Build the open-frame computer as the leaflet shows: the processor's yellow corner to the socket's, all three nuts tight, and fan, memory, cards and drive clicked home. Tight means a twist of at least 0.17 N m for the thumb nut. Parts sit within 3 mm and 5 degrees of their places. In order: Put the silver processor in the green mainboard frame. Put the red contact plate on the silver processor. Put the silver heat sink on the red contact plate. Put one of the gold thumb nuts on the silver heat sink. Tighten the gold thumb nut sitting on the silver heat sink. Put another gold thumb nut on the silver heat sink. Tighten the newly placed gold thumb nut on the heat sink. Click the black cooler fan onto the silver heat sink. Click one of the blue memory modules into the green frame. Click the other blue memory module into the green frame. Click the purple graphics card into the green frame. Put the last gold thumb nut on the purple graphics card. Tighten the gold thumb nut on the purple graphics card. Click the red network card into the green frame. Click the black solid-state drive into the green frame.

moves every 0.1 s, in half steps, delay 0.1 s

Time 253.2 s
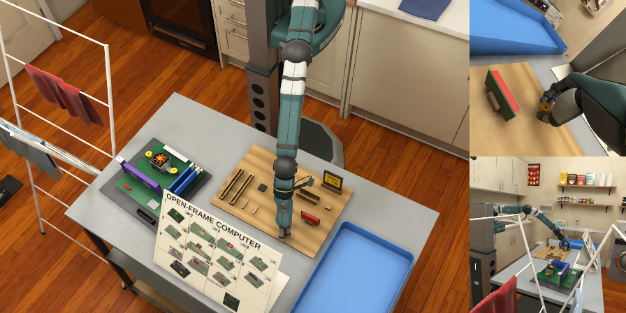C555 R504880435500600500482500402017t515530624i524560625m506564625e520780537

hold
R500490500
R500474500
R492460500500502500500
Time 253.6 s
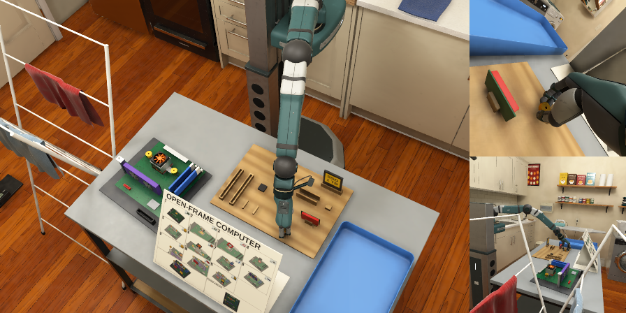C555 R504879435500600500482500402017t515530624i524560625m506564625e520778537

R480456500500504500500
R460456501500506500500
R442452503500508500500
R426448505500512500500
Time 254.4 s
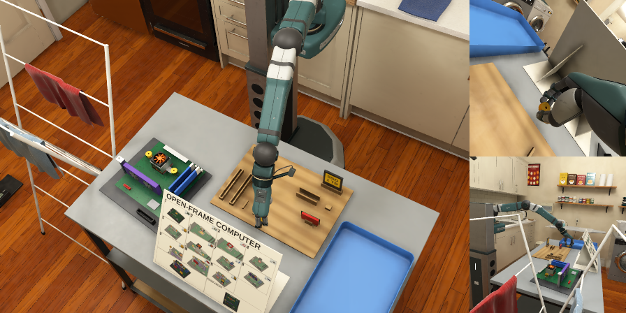C555 R483859436500600500470500404017t515530624i524560625m506564625e510769542

R444462509500508500500
R462476507
hold
hold
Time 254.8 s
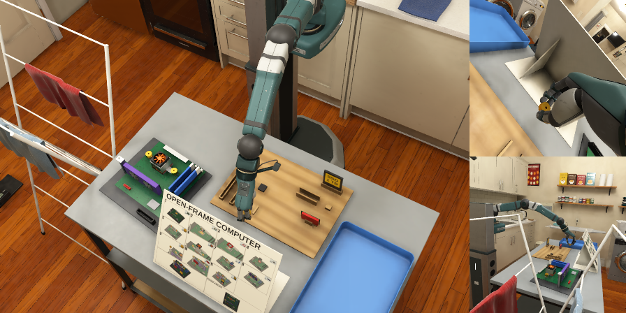C555 R473852438500600501466501406017t515530624i524560625m506564625e507768543

R500500500500500500500
hold
B496500500
B488500500
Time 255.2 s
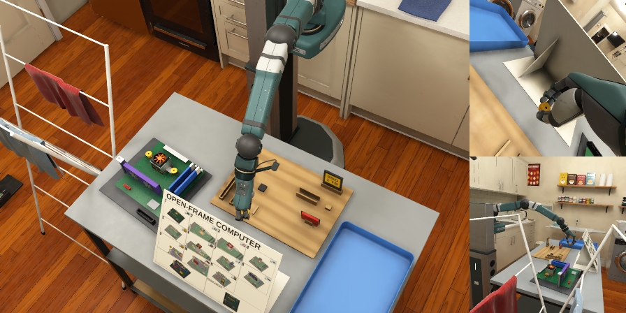C555 R473853438500600501466501406017t515530624i524560625m506564625e507768543

B475500500
B462500499
B451500499
B443500499
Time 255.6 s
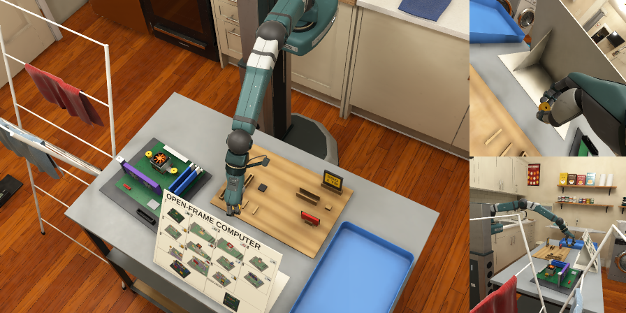C555 R461853445500600501466501406017t515530624i524560625m506564625e495768551

B436500499
B433500498
B432500498
B433500498
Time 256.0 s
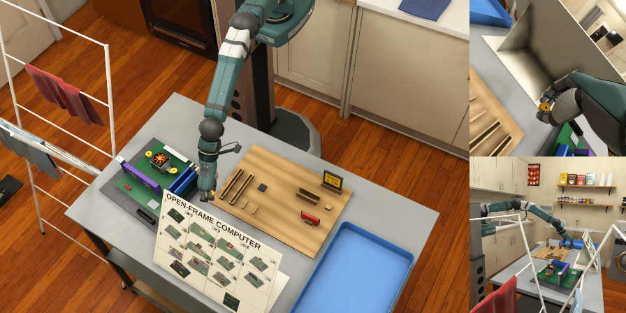C555 R438852460500600501465501406017t515530624i524560625m506564625e473768566

B437500499
B444500499
B453500499
B464500499
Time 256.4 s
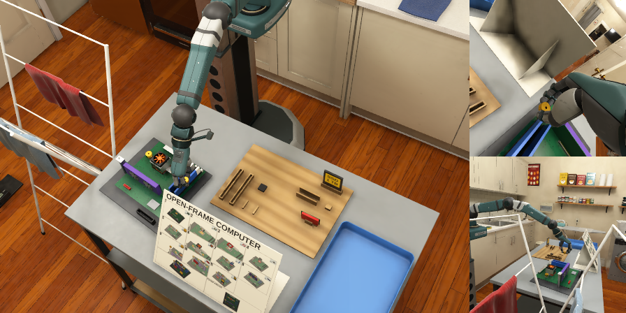C555 R416852474500600501465501406017t515530624i524560625m506564625e453768579

B477500500
Rt500509498m500494498 B489500499
B497500491
B501500475
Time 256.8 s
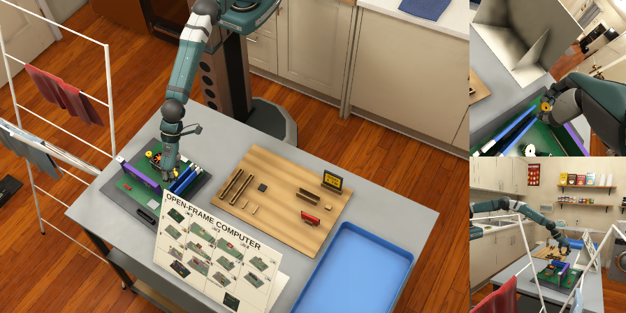C555 R411852477500600501464501407017t515529624i524560625m506563625e447768582

R496500502 B501500456
R494500502 B500500442
R496500502 B500500436
B500500439
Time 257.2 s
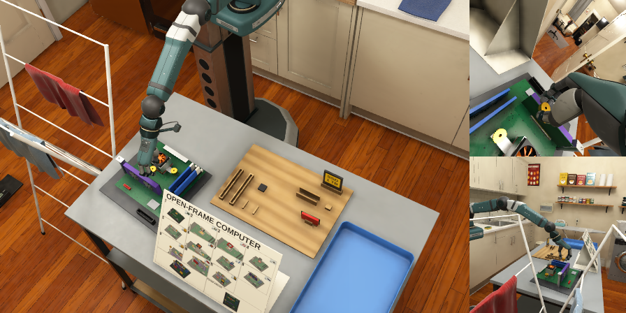C555 R383853487500600501451501413017t515529624i524560625m506563625e434768586

Rt501511497i499496499 B500500451
R502498500 B500500469
R502498499 B500500487
R503498497
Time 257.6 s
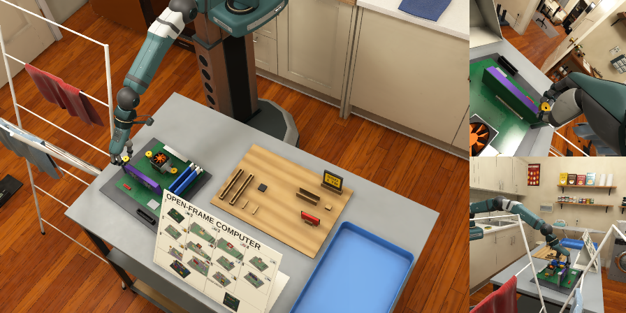C555 R365852496500600501442501418017t515529624i524560626m506563625e426768589

hold
hold
hold
R481498514500504500500
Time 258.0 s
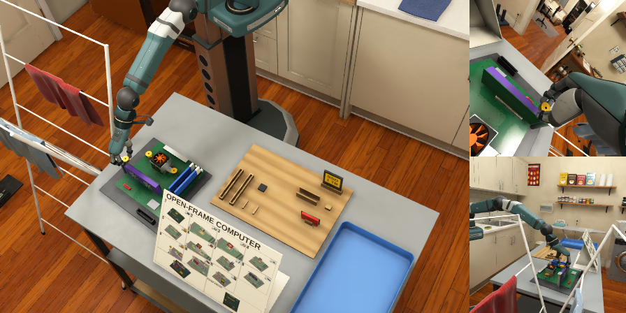C555 R366852496500600501443501418017t515529624i524560626m506563625e427768589

R462498528500506500500
R455498532500506500500
R462498528500506500500
R478500517
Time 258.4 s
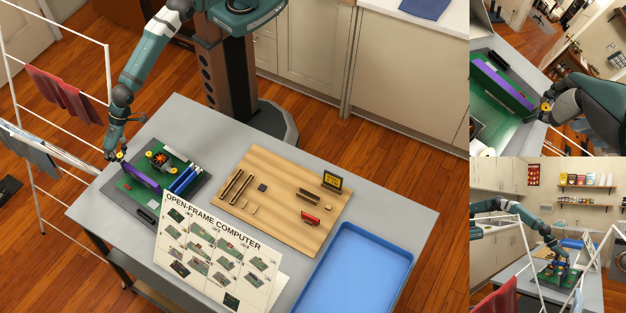C555 R358852501500600501439501421017t515529624i524560626m506563625e424768591

hold
hold
R498498501
R498500501
R499506502501498502500
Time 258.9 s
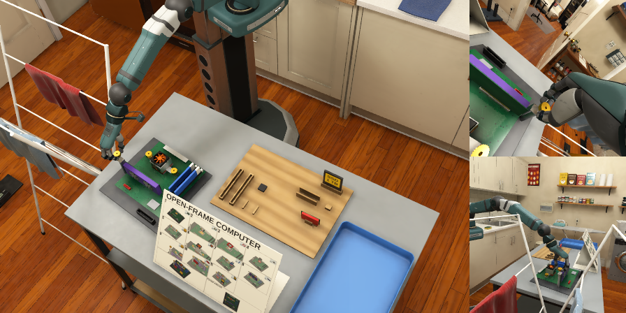C555 R357852502500600501439501421017t515529624i524560626m506563625e423769591

R499512502499498504500
R501516502
R501516502
R500512500
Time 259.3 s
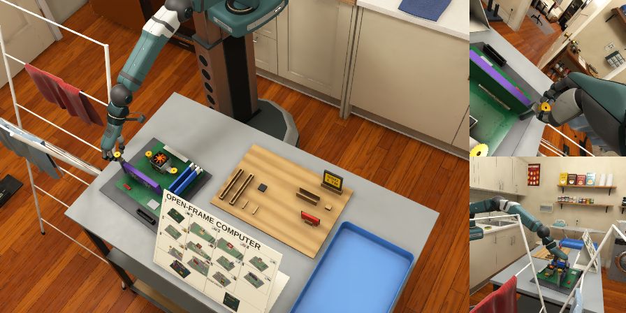C555 R357855502498600500439499420017t515530624i524561626m506563625e423769591

hold
R501502502500500500500
Rt499510498m500495497
R499502502
Rt500507498i500496499m500496498
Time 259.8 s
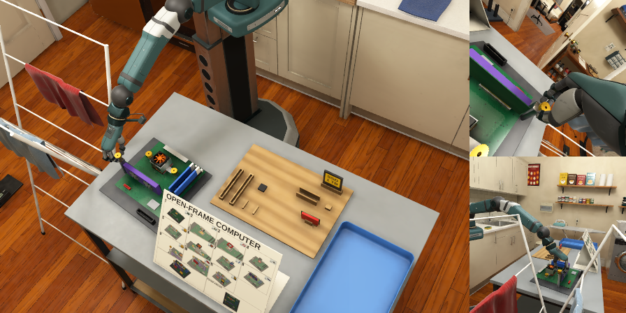C555 R357856502498600500439499420018t516529624i524561626m506564625e423769591

Rt500502499i500499500m500498500
Rt500499500i500501500m500501501
Rt500497500i499503500m500503500
Rt500495500i499505500m500505500
Rt500491500i500512499m500509500
R501498498t500494500i500510499m500506500
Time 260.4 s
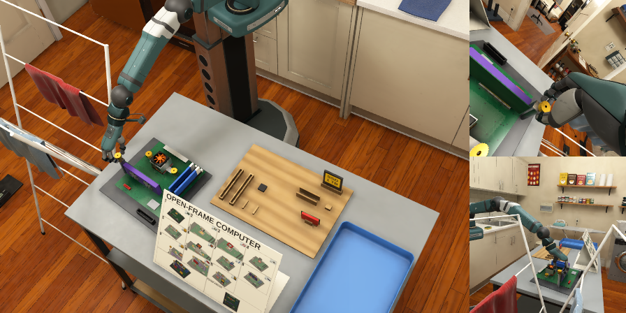C555 R357856502498600500439499421030t516524624i524568626m506570625e423770591

R501498498t500497500i500505500
R500500500
R492500509500502500500i500499500
R484498515499504498500
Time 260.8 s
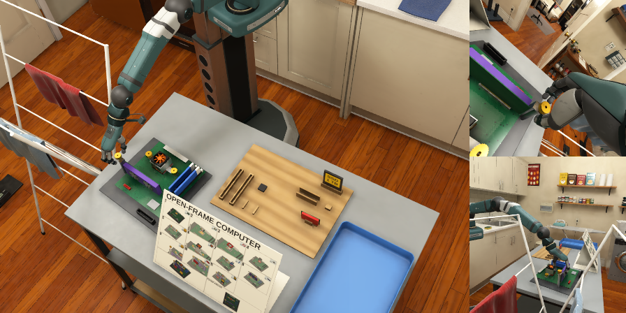C555 R356856503498600500439499421037t516521624i524573626m507573625e423769592

R481498520499506498500
R482498516499506498500
R485500492
R491500469500498500500
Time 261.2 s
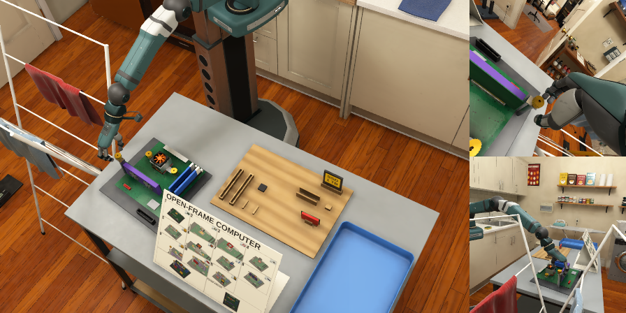C555 R353855505500600500436500423037t516521624i524572625m507573625e421771592

R506502463502496499500
R518500468500496500500
R529498477500496500500t502504500
R532500482500496500500t505507500
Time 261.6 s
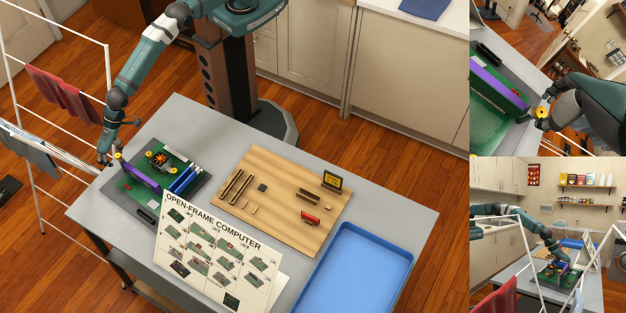C555 R356856498500600501439501421041t513516625i524572625m507573625e422777590

R530500497500496500500t505509500
R525500516
R523496529t500501500
R518498532t499499500
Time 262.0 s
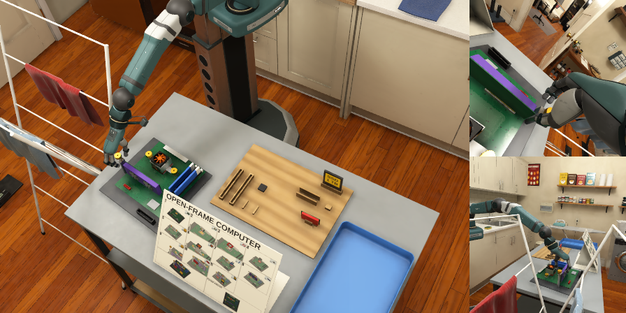C555 R361856501500600501440500420034t516523625i524572625m507573625e424769591

R503500530500504500500t499498500
R486502531m500498500
R472502533500506500500m499494499
R465502531500508500500m499490498
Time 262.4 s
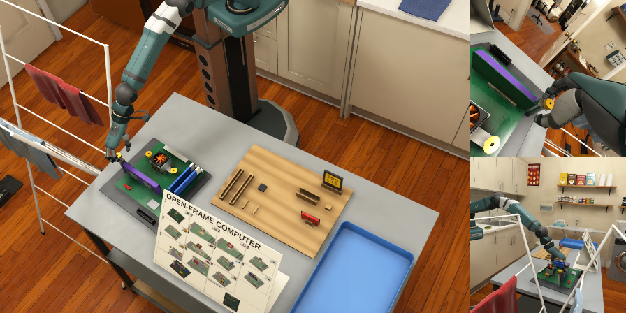C555 R358855506499600500438499422041t515521625i525578626m507578626e424764593

R461502515m499489498
R463502496501504498500i498491499
R473502472502500499500i498492499m500500501
R486500460500498500500i500498500m500502501
